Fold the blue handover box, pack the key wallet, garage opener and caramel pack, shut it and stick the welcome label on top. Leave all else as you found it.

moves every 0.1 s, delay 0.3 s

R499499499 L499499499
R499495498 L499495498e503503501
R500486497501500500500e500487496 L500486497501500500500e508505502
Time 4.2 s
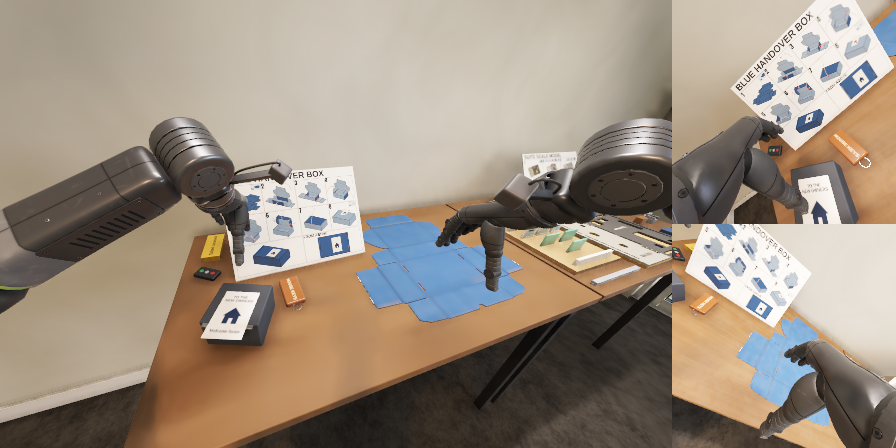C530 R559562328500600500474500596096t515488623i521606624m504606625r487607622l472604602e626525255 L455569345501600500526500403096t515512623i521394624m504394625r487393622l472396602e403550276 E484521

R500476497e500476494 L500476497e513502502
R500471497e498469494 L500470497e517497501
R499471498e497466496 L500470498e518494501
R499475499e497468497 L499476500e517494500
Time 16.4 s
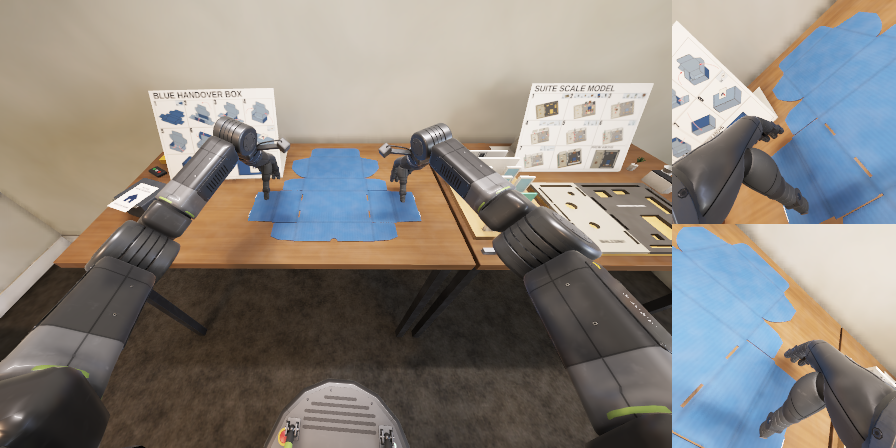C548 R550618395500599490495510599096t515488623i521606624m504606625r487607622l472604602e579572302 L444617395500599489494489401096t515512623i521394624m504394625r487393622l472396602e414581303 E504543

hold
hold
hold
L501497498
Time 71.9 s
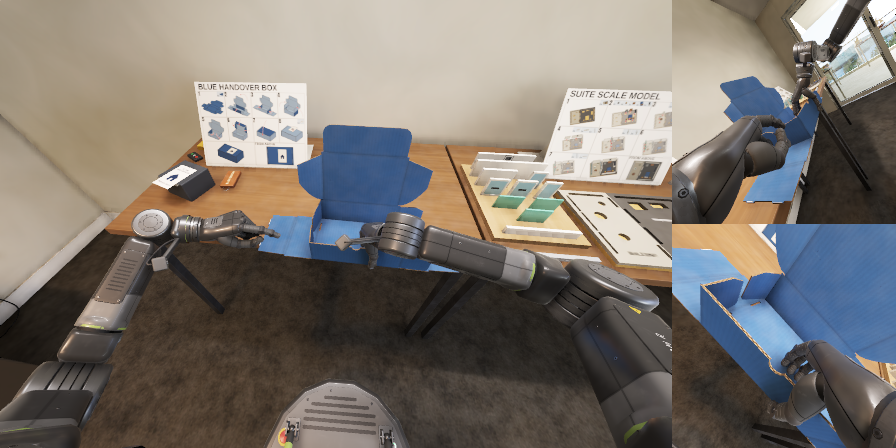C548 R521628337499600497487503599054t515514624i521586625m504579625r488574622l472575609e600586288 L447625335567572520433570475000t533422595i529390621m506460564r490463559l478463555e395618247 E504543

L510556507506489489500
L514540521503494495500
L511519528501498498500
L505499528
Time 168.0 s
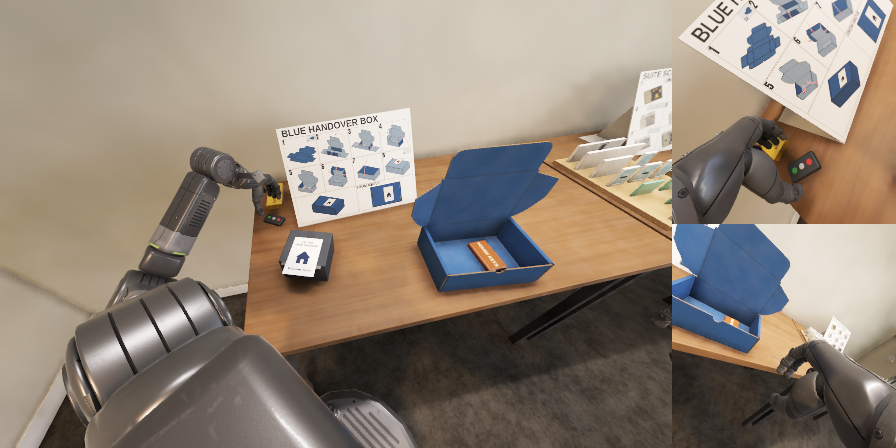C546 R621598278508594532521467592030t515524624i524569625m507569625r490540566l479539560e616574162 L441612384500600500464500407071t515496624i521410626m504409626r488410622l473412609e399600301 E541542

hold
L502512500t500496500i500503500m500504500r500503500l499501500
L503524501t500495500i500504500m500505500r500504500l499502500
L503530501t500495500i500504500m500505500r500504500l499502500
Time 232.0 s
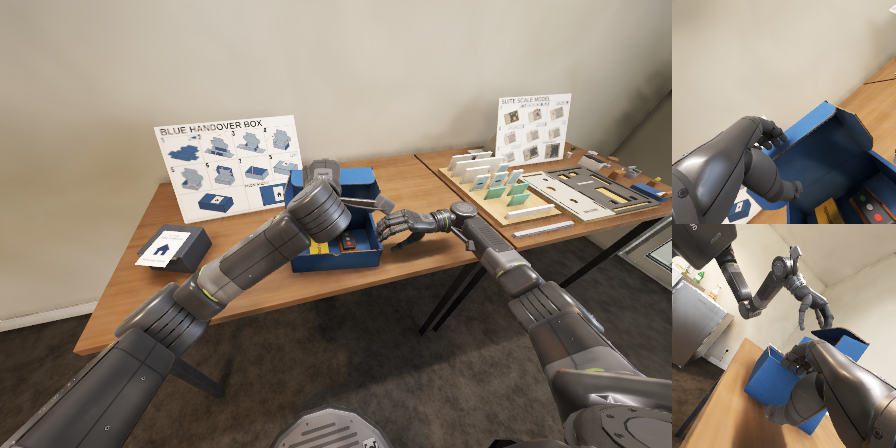C544 R539619355426566486435425487062t515508625i521585626m504585625r487586622l472588609e600599294 L498576362499586551501551414064t515492624i521412626m504414625r487413622l473412610e434584292 E486539

R522478514501515500500i500505500m500505501 L458479520512513496500t500504500m500501500l499498499e456507487
R510479527501524501500i500511500m500511502 L450485519518516495500i500502500e447519479
R499482535501531502500i500511500m500511501e514497484 L447489519521517495500m500499500e449527473
R492483538501534502500i500507500m500507501e512499485 L449492519521517495500l499498499e456525472
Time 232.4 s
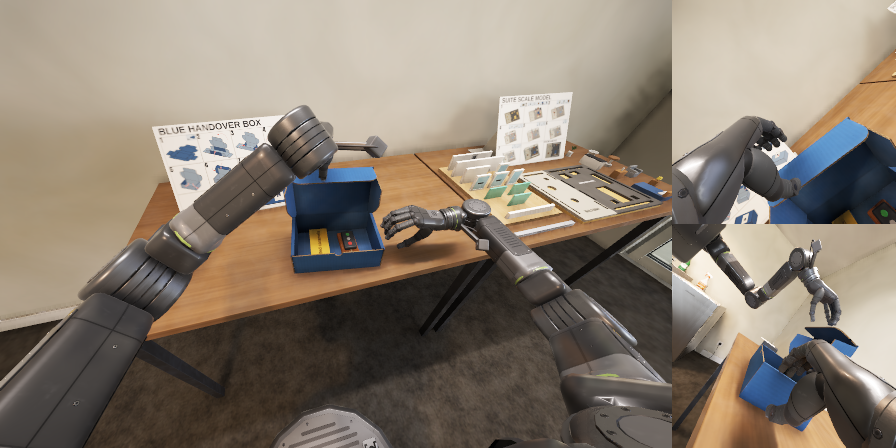C544 R546612357427568497432427497050t515508625i521573625m504574624r487586622l472588609e607595287 L488562371506586550493551414058t515487624i521414626m504416625r487414622l473412610e424574292 E486539

R489482538501535502500e510499487 L457503516518515496500l500498499e464522473
R487479536501535503500e508497491 L465517512515512497500
R484475528501530503500m500501500 L481526506509507498500l500498499
R482473520501525502500 L493528500504503498500l499497499
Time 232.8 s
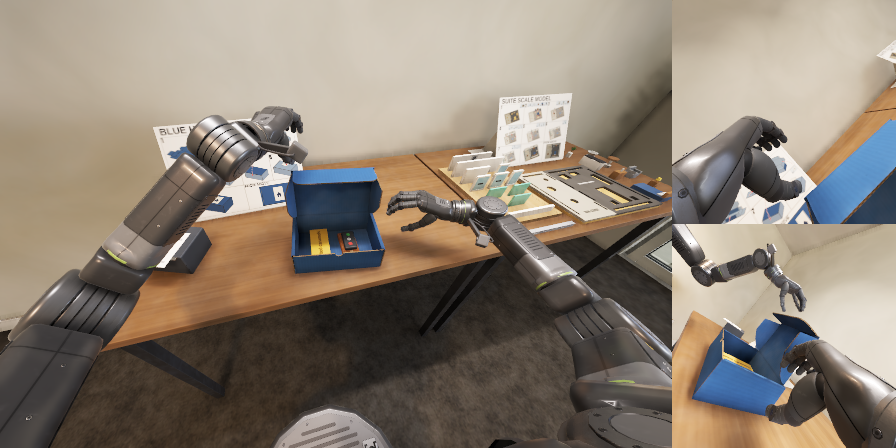C544 R545606371430567525437426522061t515508625i521584625m504584625r487586622l472588609e613594282 L472558379522571567481570431061t515491624i521415626m504415625r487414622l473414610e406583282 E486539

R482472516501521501500 L502528497
R484475511501516501500e509466513 L502522497
R488481504501509501500e507469511 L501513498
R491487500501505501500e505473508 L500507498
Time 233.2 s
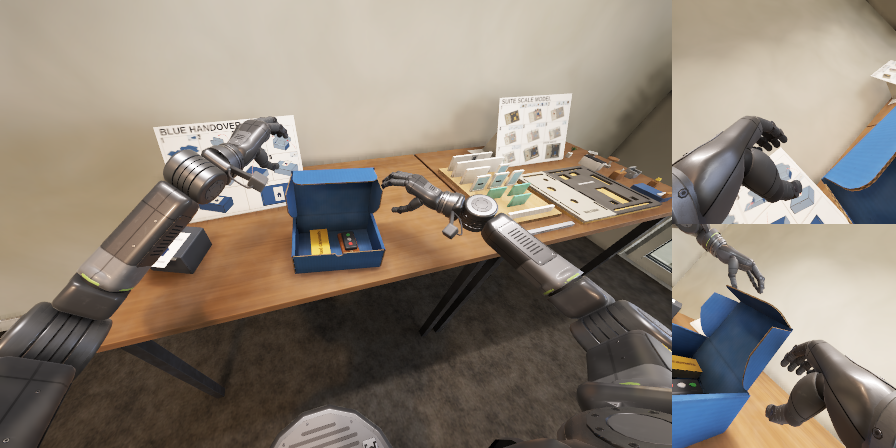C544 R539596384444565552453424545062t515508625i521585625m504585626r487586622l472588609e617587283 L466569381530563572477578441061t515491624i521415626m504415625r487414622l473415610e402590276 E486539

R490488499 L500505498
R491489499501502500500 L500506498
R496490499501503500500 L500507499
R497491499500504500500 L500506499
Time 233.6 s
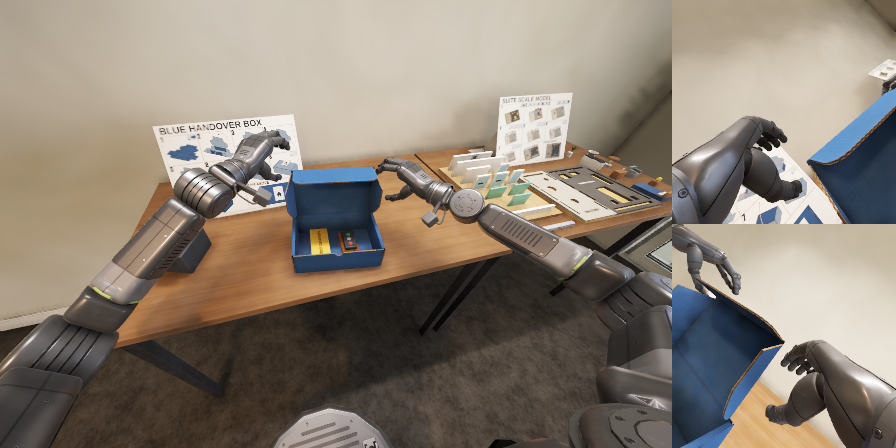C544 R535591386449564557459423549062t515508625i521585625m504585626r487586622l472588609e619574287 L466573381530563572478578441061t515491624i521415626m504415625r487414622l473415610e403593274 E486539

R496492500500504500500 L500506498
R494491500500504500500 L500506498
R494491500500503500500 L500506498
R494490500500503500500 L500505498
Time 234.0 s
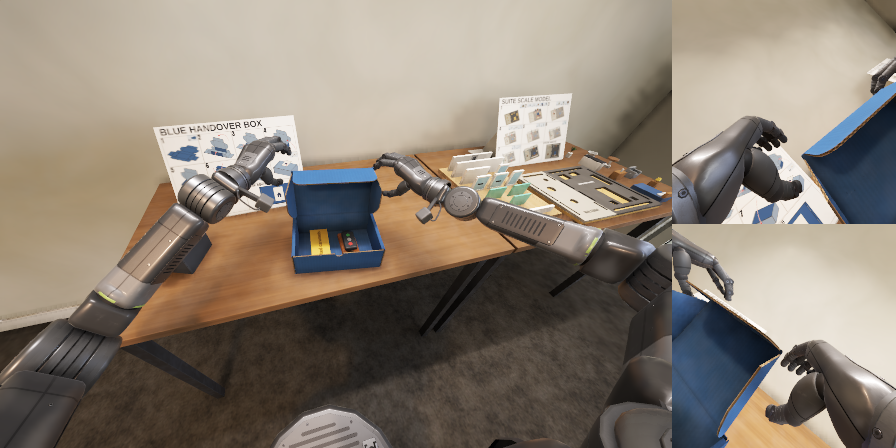C544 R533586387451563560462422550062t515508625i521585625m504585626r487586622l472588609e619563290 L466576381530563572478578441061t515491624i521415626m504415625r487414622l473415610e404595274 E486539

R494491499500503500500 L499505498
R493490499500503500500 L500505498
R494491500500503500500 L499506498
R496493500
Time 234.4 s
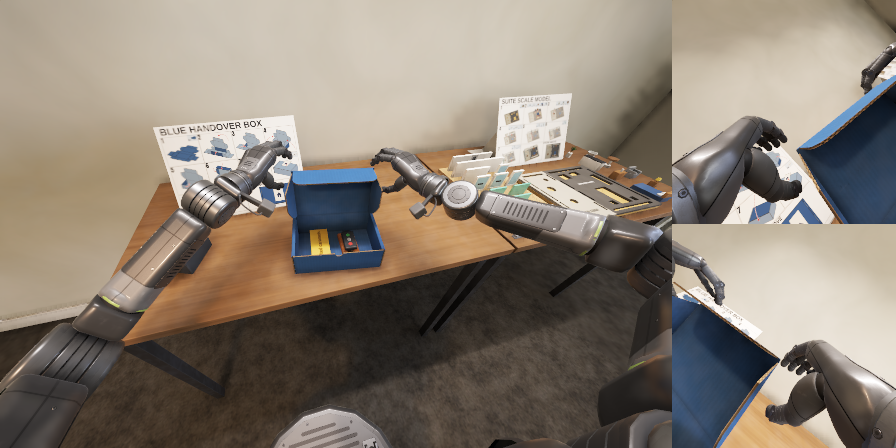C544 R531583387454563563464422552062t515508625i521585625m504585626r487586622l472588609e618558292 L467579381530563572478578441061t515491624i521415626m504415625r487414622l473415610e404597273 E486539

L499501499
hold
hold
hold
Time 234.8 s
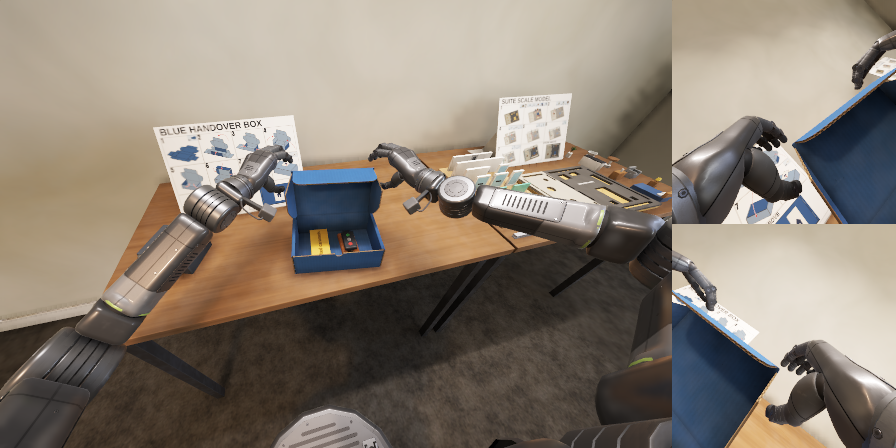C544 R530581387456563564466422553062t515508625i521585625m504585626r487586622l472588609e618556293 L467581381530563572478578441061t515491624i521415626m504415625r487414622l473415610e404598272 E486539

hold
hold
R498498498 L498498498
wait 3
R494508495501500500500 L508507496501500500500
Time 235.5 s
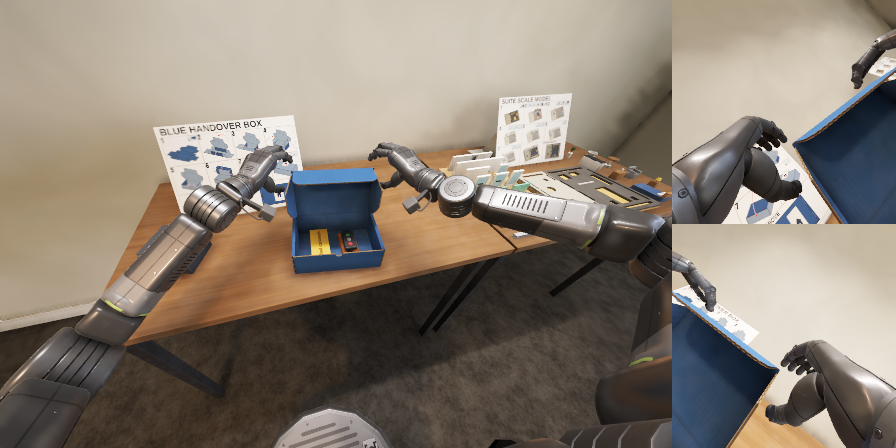C544 R530581387455563564466422553062t515508625i521585625m504585626r487586622l472588609e617556293 L466581380530563572478578441061t515491624i521415626m504415625r487414622l473415610e404598272 E486539

R488516490503500500500 L516515492503500501500
R488518482508500500500e500513500 L519517486507500501500
R493512476514500501500 L515513480512500501500
R497509471519500502500 L509510474518500501500
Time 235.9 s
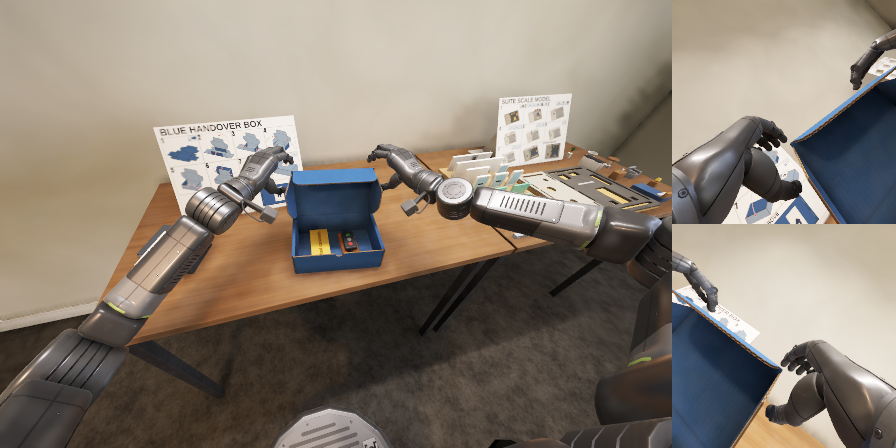C544 R528584386455562564466422552062t515508625i521585625m504585626r487586622l472588609e617558294 L470584379530562572477578442061t515491624i521415626m504415625r487414622l473415610e407601271 E486539

R499509469523500503500 L506509469523500502500
R501511469522499503500 L504511468523500502500t503501500
R501512470519499502500t503499500 L503513470520500502500
R501515471515499502500 L503516471517500502500t504502500
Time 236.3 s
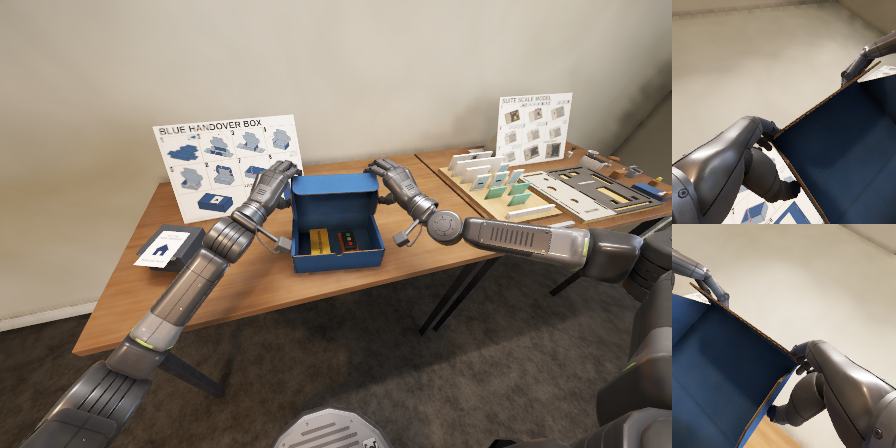C544 R527588376455544578467411532062t513509624i521585625m504585626r487586622l472588609e619564291 L474587371529545585475589461061t513491624i521415626m504415625r487414622l473415610e414616260 E486539

R501518474513500502500t503499500 L503518473514500501500
R501521476511500501500t503500500 L502520475511500501500
R501521479509500501500 L502520478509500501500t503500500
R501514487506500500500i500497501 L501514486506500500500
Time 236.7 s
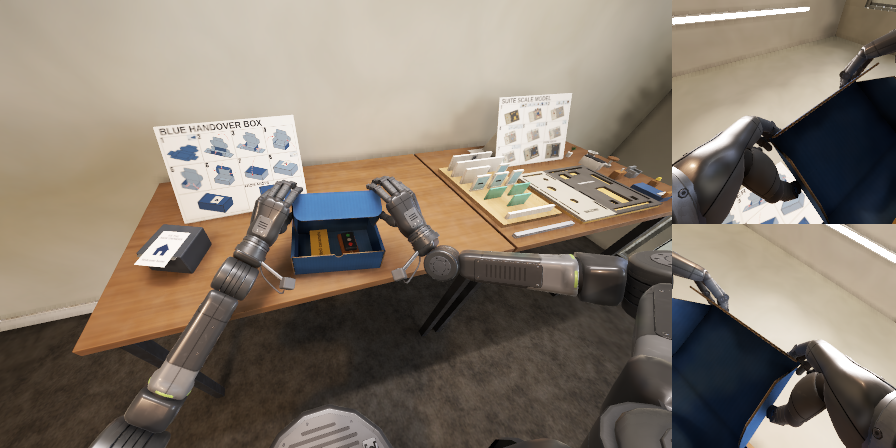C544 R527593366453524585470405510063t514508624i521587625m504585626r487586622l472588609e619570289 L475593360528524593473595483063t514492624i521414626m504415625r487414622l473415610e423628245 E486539

R500507495t502501500
R499501500i500497500 L499501500501500500500
hold
Rt500504500i500499500m500499500r500496500l500496500 Lt501499500i500502499
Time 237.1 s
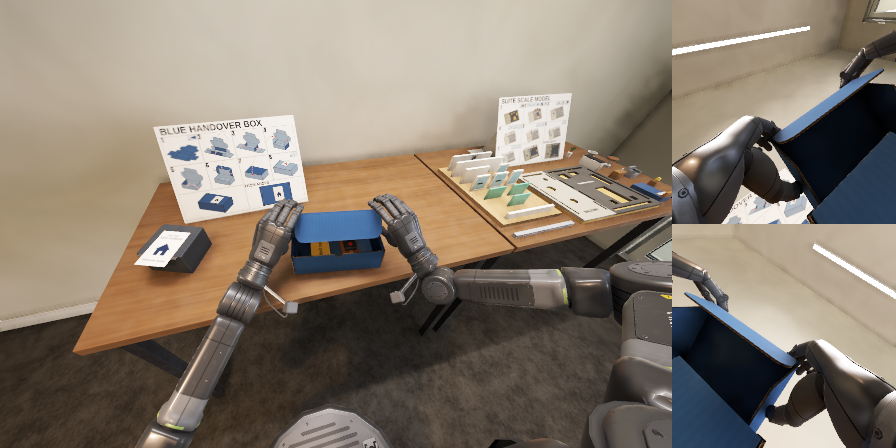C544 R528598360453515587471404501064t516508624i521587626m504585626r487586622l472588609e618573289 L476598354527516595472596492063t516493624i521414626m504415625r487414622l473415610e428632237 E486539

Rt499508500i500498500m500498499 Lt500499500
Rt499506500i500499500 L496494498t499493500i500499500m500506500r500505500l499500499
Rm500498500r500497500l500498500 L490484493t499488500m500511500r500511500l499505499
Rt500501500 L486474485t500485499i500509500m500503499r500507500l499504499
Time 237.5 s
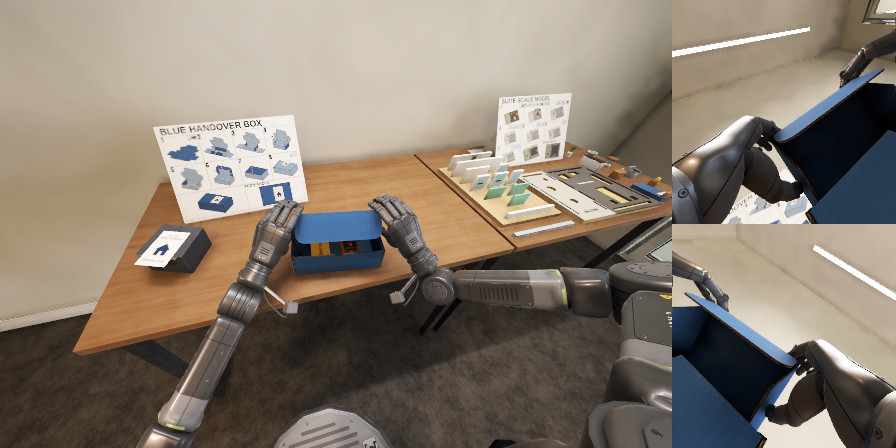C544 R528598360453516587471404501059t515511624i521587625m504584625r487583622l472584609e618573289 L475598354527516595472596492062t516492624i521415625m504415625r487414622l473415610e428632237 E486539

Rt500499500i500498500 L486467476t502472494i500520498m500505498r500505500l500504498
Ri500499500 L491464468t503463488i500528496m500509498r500503500l500503499
Rm500501500 L497462465t499506502i500499501m500504501l500500499
Rt501499500 L506465468495498499500t498516505i500495502m500499502l500501500
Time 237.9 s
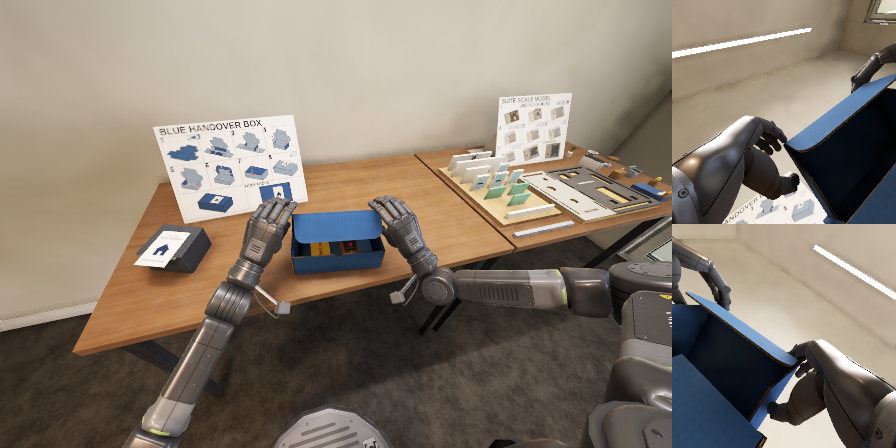C544 R528598360453516587471404502058t514512624i521588625m504583625r487580622l472583609e618573289 L471589349527516595472596492038t516475623i521423625m504422624r488422622l472421610e421631235 E486539

L514472476486495499500t498524506i500490502m500497501l500501500
L520483487478492499500m500499500
Rt500499500 L523494497472491499500e523494541
L524501503469490499500i500499500e524486556
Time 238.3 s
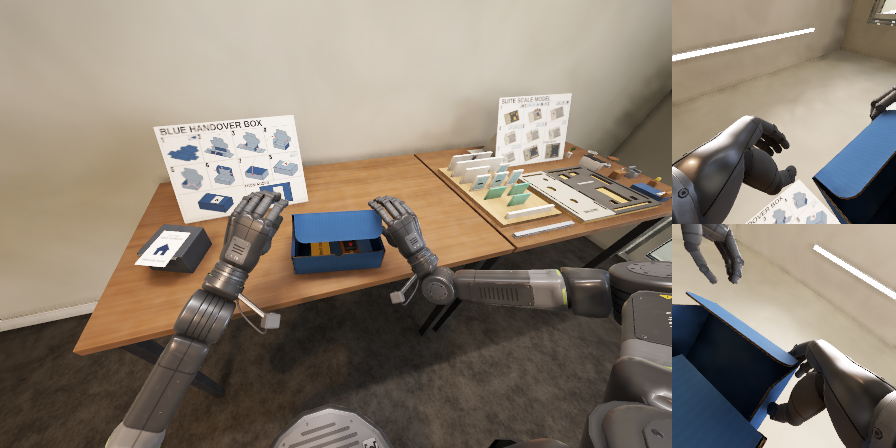C544 R528598360453516587471404502059t515511624i521588625m504584625r487580622l472583609e618573290 L474576336523527593473594479037t515478624i521427625m504425625r488425622l473423609e417630234 E486539

R499500500 L524503506468489500500e521474567
L524504507467489500500e521463571
L524504507467489500500e522454570
L523505508468489500500e522449564
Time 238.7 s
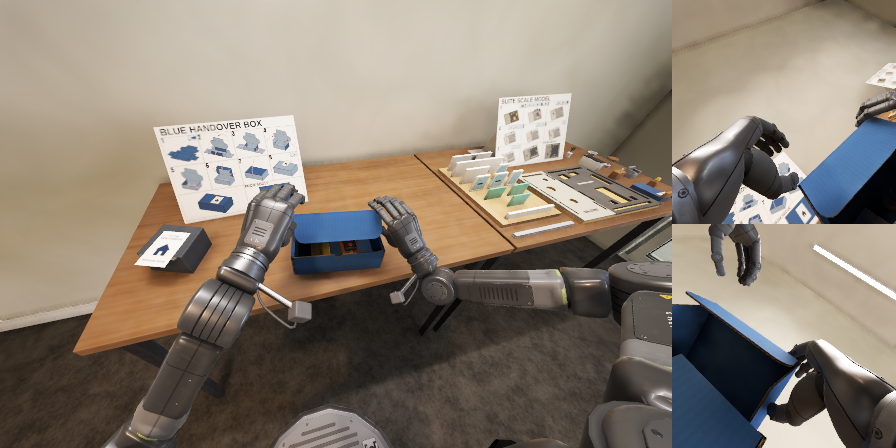C544 R528598360453516587471404502060t514511624i521588625m504584625r487580622l472583609e618573289 L484577337512563577480577440040t515480624i521426625m504425625r488425622l473423609e426625254 E486539

L521508510469489500500e519448553
L515511514476491500500e510457537
L507515518486495500500e497472519
L499519521e486486507
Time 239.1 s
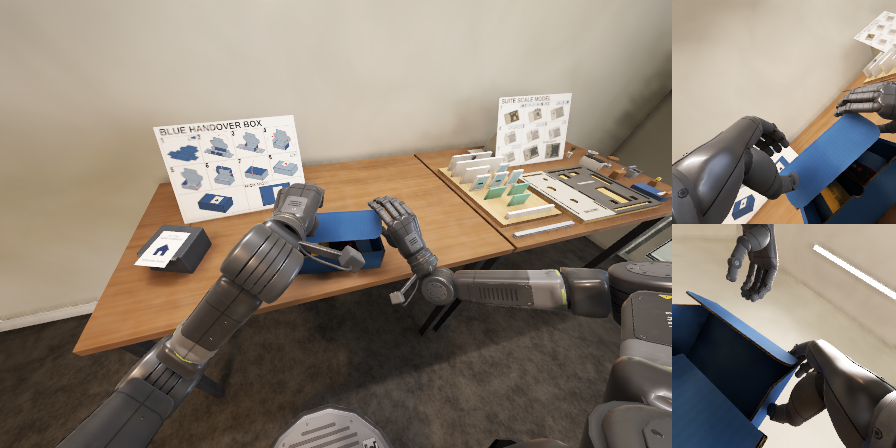C544 R528598360453516587471404502060t514511624i521589625m504584625r487580622l472583609e618573289 L492581339504587549490549413040t515480624i521426625m504425625r488425622l473423609e433606279 E486539

L496520523499500500500e485494501
L497520518502500500500e490503496
Rt501499500 L499519508505500499500
L500515499506500499500
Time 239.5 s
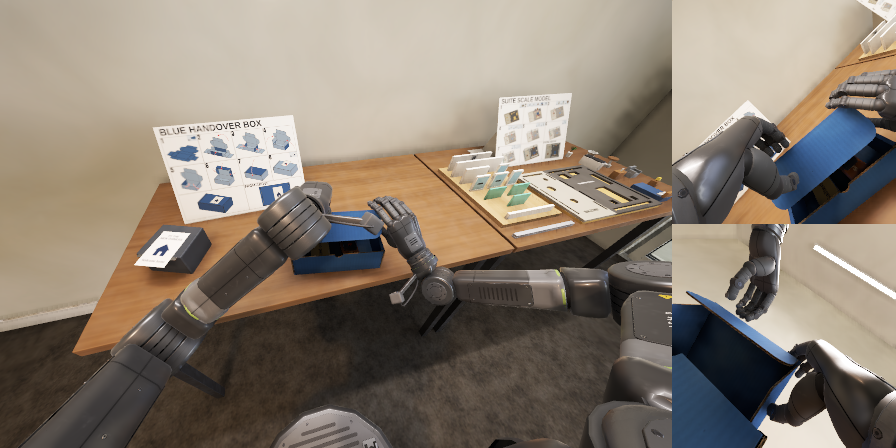C544 R528598360453516587471404502061t514510624i520589625m504584625r487580622l472583609e618573289 L494589348502593537494537407040t515480624i521426625m504425625r488425622l473423609e430598284 E486539

R499499499500500500500
Rm500501500r500506500l500505500
Rt500499500i500498500m500502500l501503500 Lt500500501i500501500
Rl500503500
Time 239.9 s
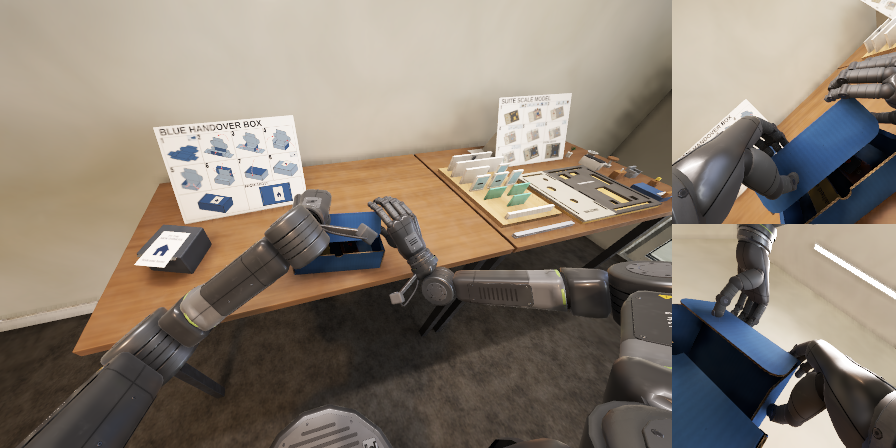C544 R528599360453516587471404502061t515509624i521587625m504584625r487580622l472583609e618573289 L494594349503590543494543410040t515480624i521425625m504425625r488425622l473423609e428602281 E486539

Rt501499500l500501500
Lt500501500
R500497499l500501500 Li500502500
R505491498 L499501498502500500500
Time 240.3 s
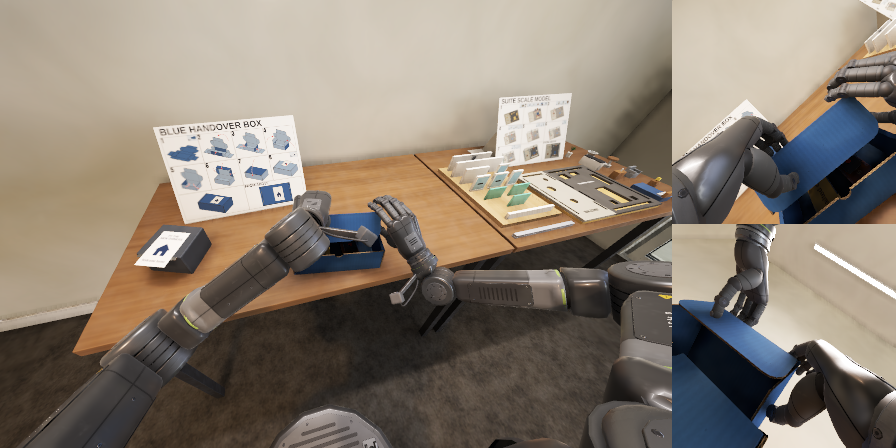C544 R528598360453516587471404502062t515508624i521585625m504585625r487586622l472587609e618573289 L494594349503590543494543410040t515480625i521425625m504425625r488425622l473423609e428602281 E486539

R512484496499500500500 L499502497503500500500
R523481493495499500500
R531483492490499500500 L499501497502500500500
R530491494482498499500 L499505495506500499500
R524497497475498499500 L499511492511500499500
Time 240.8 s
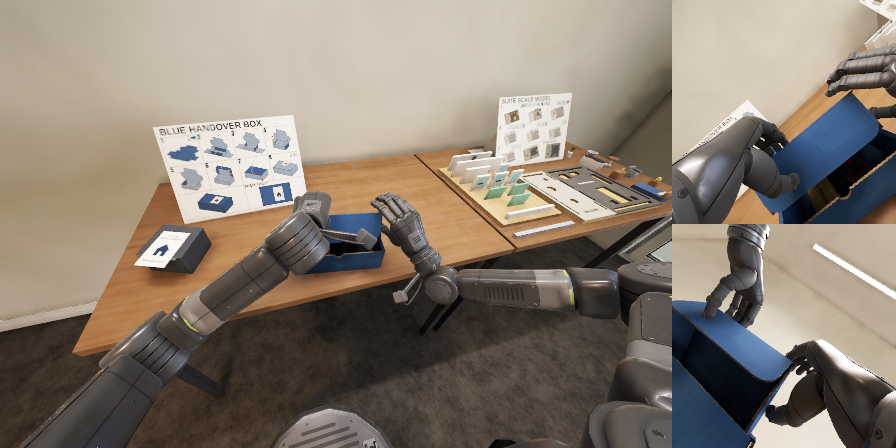C544 R531595359453517587471404503062t515508624i521585625m504585625r487586622l472588609e622569284 L494594348503589545494545411041t515481625i521426625m504425625r488425622l473423609e427603279 E486539

R519500499472498499500 L499515491514500499500t499500500
R518501499471498499500 L500515491513500499500
R518502500471497498500 L500515492512500499500
R519502500471497498500 L500514493511500499500
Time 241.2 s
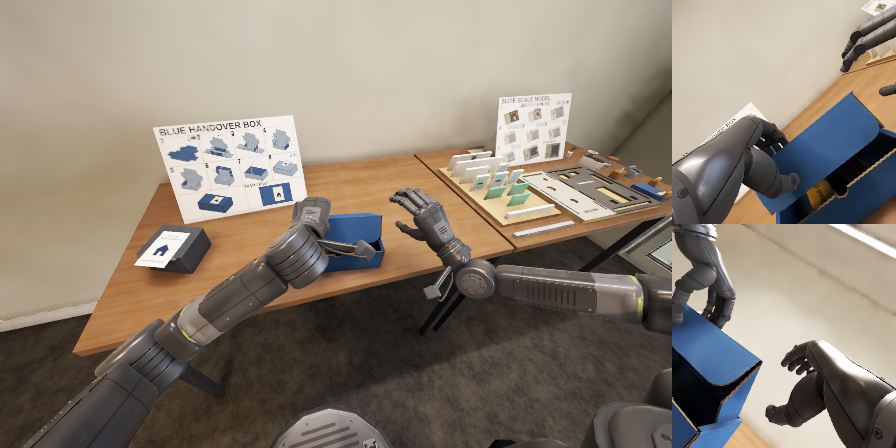C544 R542593357451540578470409528062t515508624i521585625m504585625r487586622l472588609e630560271 L494597347503584553495554416041t515481625i521425626m504425625r488425622l473423609e424608275 E486539

R517502500474498499500 L500510495
R515502500476498499500 L499504498503500500500
R514503501476498499500 L499501500t501499499i500502499
R515504501474498498500
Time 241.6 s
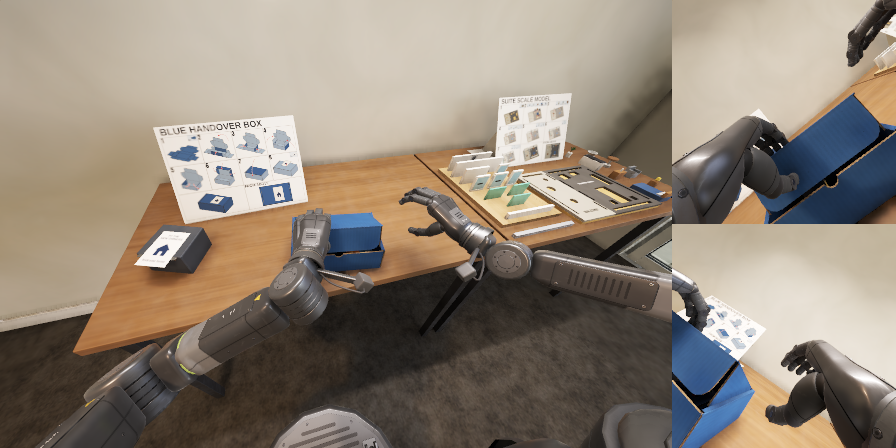C544 R551595357450569551466429562062t515508624i521585625m504586625r487586622l472588609e633555263 L494603345504575566495567425041t514481625i521425626m504425625r488425622l473423609e422614268 E486539

R513503501477498498500 Lt501499500i500503499
R508501500486499499500
Li500503500
hold
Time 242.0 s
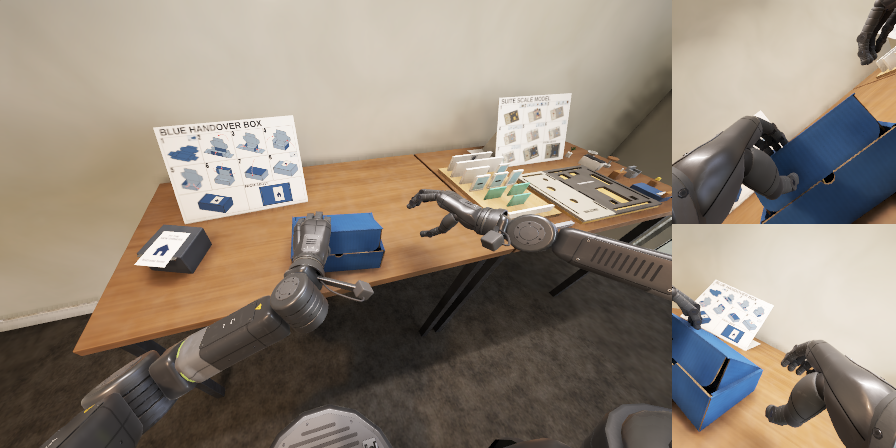C544 R556597356450582527464452580062t515508624i521585625m504586625r487586622l472588609e633554262 L494603345504574567495567426041t515481624i521425625m504425625r488425622l473423609e422614268 E486539

hold
hold
hold
R498499500 Li500503500
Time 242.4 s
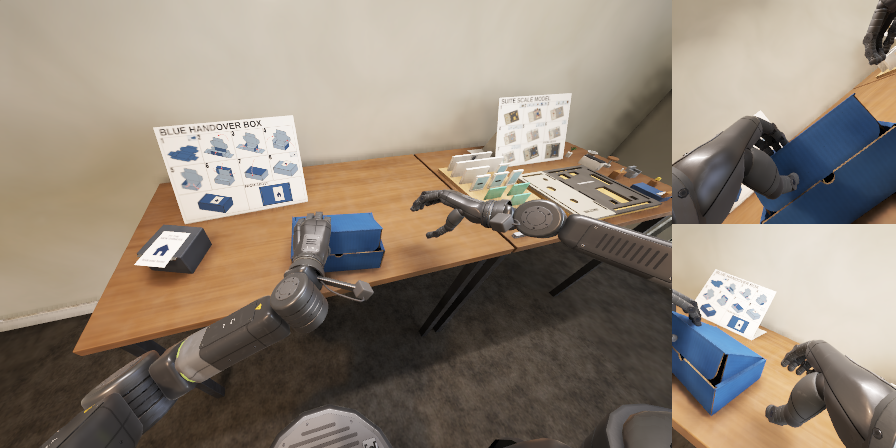C544 R558598356450584520463458583062t515508624i521585625m504586625r487586622l472588609e633554262 L494603345504574567495567426041t515481624i521426625m504425625r488425622l473423609e422614268 E486539

R498500501
hold
R499499500 Lt501498500
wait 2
L499504497493500500500
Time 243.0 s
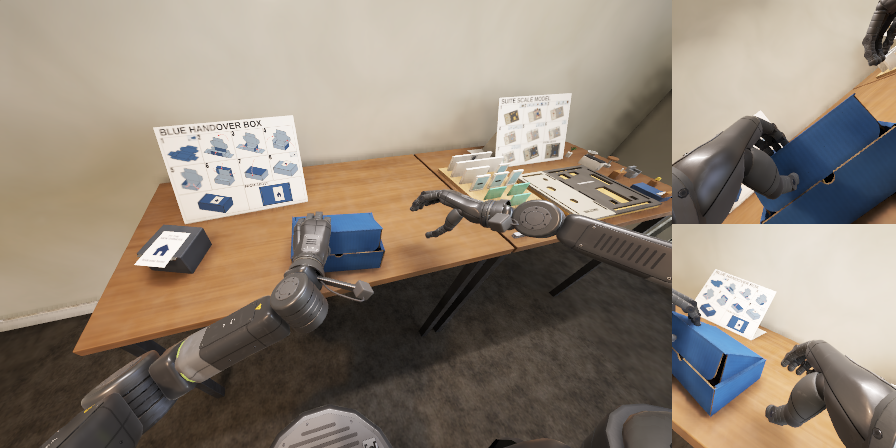C544 R558598356450584520463458583062t515508624i521585625m504586625r487586622l472588609e633555263 L494603345504574567495567426040t515481624i521426625m504425625r488425622l473423609e422614268 E486539

L499509495485500501500
L500509494479500501500
L500509495476501502500t500501500
L500509497475501502500e513487517
L500512498476500502500e513488516
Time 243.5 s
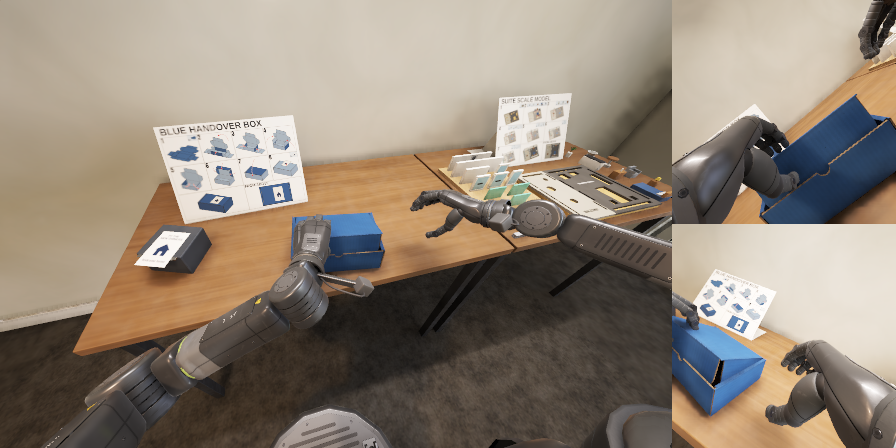C544 R558598356450584520463458583062t515508624i521585625m504586625r487586622l472588609e633555263 L494606343503584554495554416039t515479624i521426625m504425625r488425622l473423609e424613270 E486539

L500512498482500501500i499502500
L499511498489500501500m500501500
L499507498
hold
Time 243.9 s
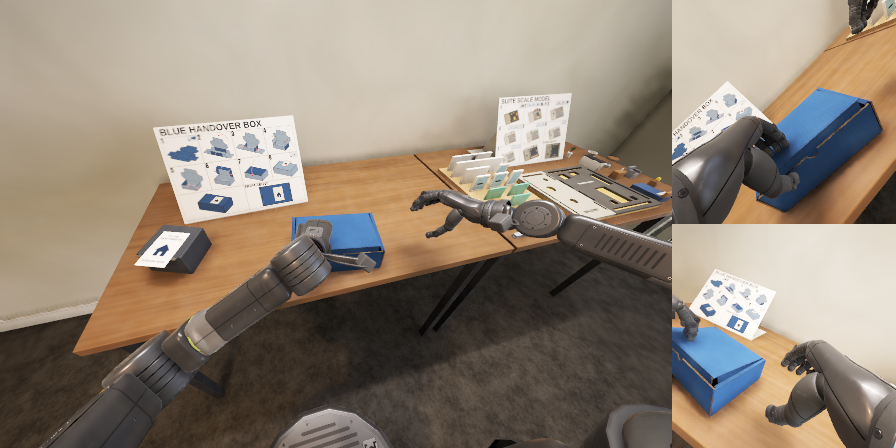C544 R558598356450584520463458583062t515508624i521585625m504586625r487586622l472588609e633555263 L494611341502597525493525403040t515480624i521426625m504425625r488425622l473423609e428609275 E486539

hold
hold
L499484500i501502499
L499467500
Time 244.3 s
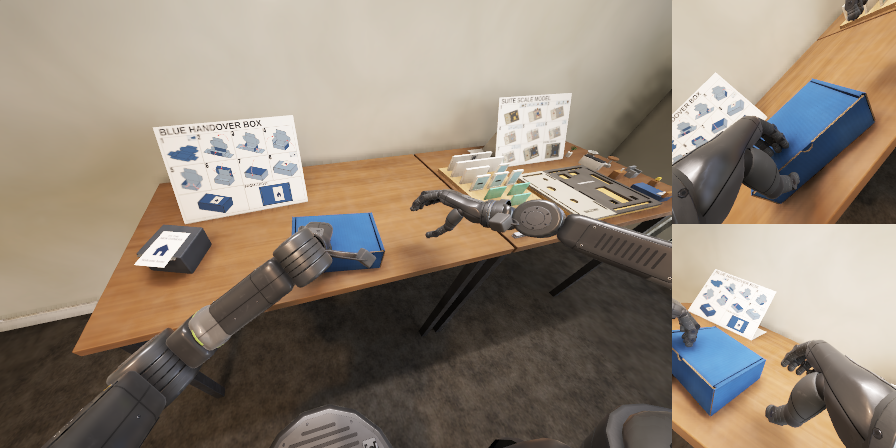C544 R558598356450584520463458583062t515508624i521585625m504586625r487586622l472588609e633555263 L494613340501598521493521403039t515480624i520426626m504426625r488425622l473423609e429609275 E486539

L500455500i501499500e502471523
L500458499e495463525
L499473499i500498500e494472518
L498488499i500499500
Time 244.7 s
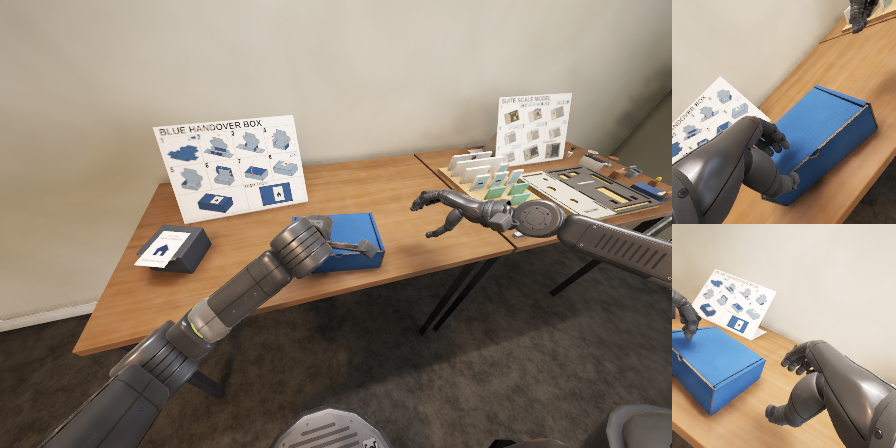C544 R558598356450584520463458583062t515508624i521585625m504586625r487586622l472588609e633555263 L494603340501598521493521403039t515480624i521428625m504426625r488425622l473423609e430603280 E486539

hold
hold
hold
Lt500501500i500498500
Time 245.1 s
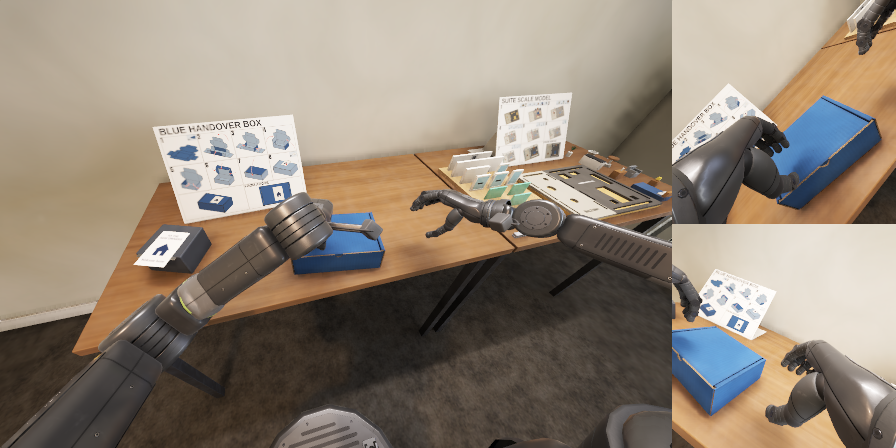C544 R558598356450584520463458583062t515508624i521585625m504586625r487586622l472588609e633555262 L494596340501598521493521403040t515480624i521426625m504426625r488425622l473423609e428596284 E486539

Lt499508501i498490502m500508497r500505498l500501500
Lt499519501i496480501m501522480r501520487l503515496
Lt500526500i495477500m502529461r502532467l506534481
Lt501524498i496479497m502521455r502528453l506535463
Lm501508471r502515462l504521459
Lr501503481l501505470
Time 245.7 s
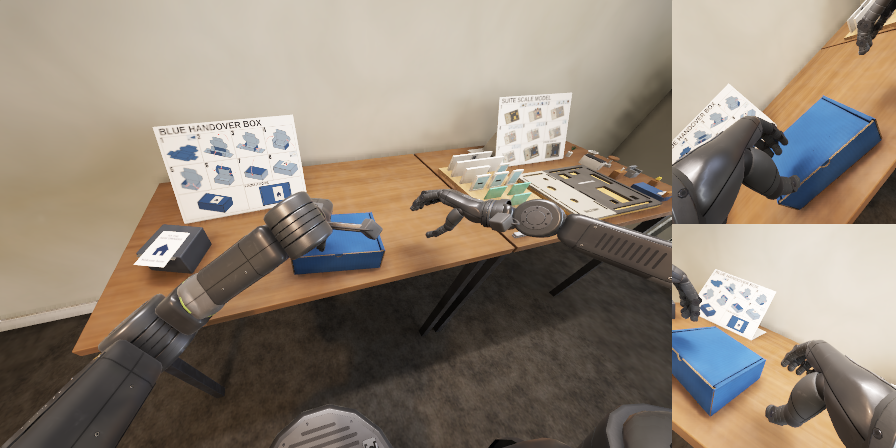C544 R558598356450584520463458583062t515508624i521585625m504586625r487586622l472588609e633555262 L494596340501598521493521403051t514493626i519411627m505442613r488439614l474433607e428596284 E486539

Lm500500496r500500495
Lm500500498r500499495
R493499503501494496500t500506500i500494500m500494500r500494500l500495500 L485501494504501497500t499490501i499505501l500500498e480503492
R484499509501484490500t500512500i500488500m500489500r500489500l500490500 L461504485513503494500t499485501i499511501e447516470
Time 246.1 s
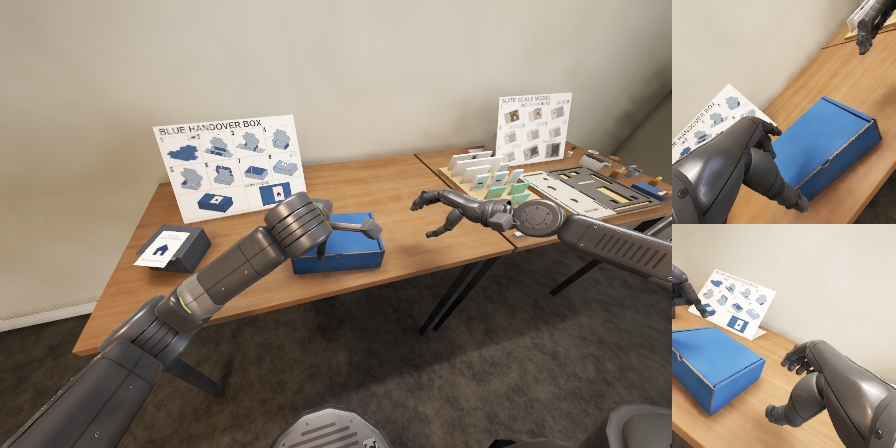C544 R558598356450584520463458583062t515508624i521585625m504586625r487586622l472588609e633555262 L494596340501598521493521403071t515511623i516395624m506456576r490461571l479461563e428596284 E486539

R475498514502476485500t500512500i500488500m500488500r500488500l500489500 L439507477520505491500t500485501i500512501e422526444
R470498516502472483500t500511500i500490500m500489500r500489500l500490499 L431508473523506489500t500488500i500513500e416527421
R471498515502472483500t500503500i500498500m500499500r500494500 L432507472523506489500t500488500i500512500e421517406
R474498515502472483500t501515497i500492499m500496499r500496500l500496500 L433507472523505490500t500493500i500512500e429503394
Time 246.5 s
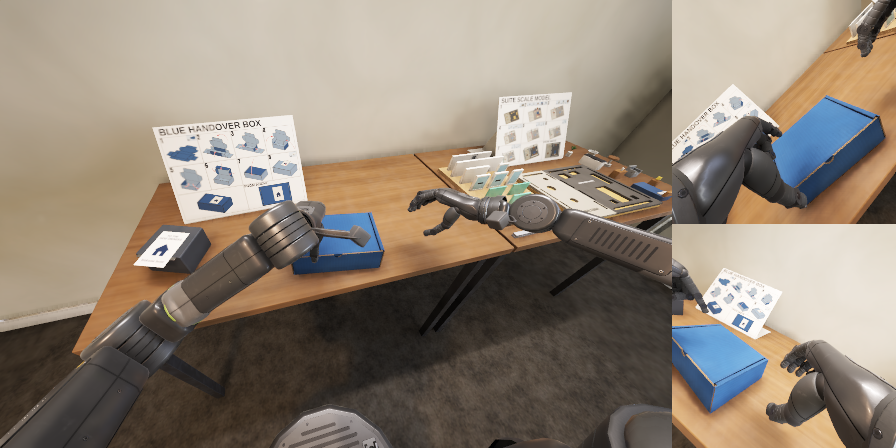C544 R554598358454588515449461576047t515515624i521577625m504578625r487579622l472580610e629557271 L485597337506595532492532406056t515500624i515403625m506456574r490460566l479461560e410602273 E486539

R475500515502472482500t500501500i500498500m500498500 L433507473522505490500t500494500i500506500e440488390
R474500515502473482500t500505499i500497500m500497500 L434507476520505491500t500499500i500501500e455476396
R473500515502473483500t501515496i500492498m500494499 L434507479516504493500t500491499i500508499m500500499r500500499l500500499
R473499515502473483500t499498501i500501500m500499500 L433508483511503496500t500501500i500502500m501500500r499500500l501500500
